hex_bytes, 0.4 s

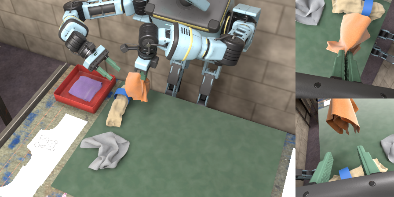R -182 1095 1101, 75 47 -46, -53 2 -85, 50. L -49 1015 1000, -12 99 5, 36 -1 93, 4. Base. Camera 2158, -3 75 66, 100 3 0

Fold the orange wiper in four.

8028077FE8008008008C7800800800800800800FFF8009527FF
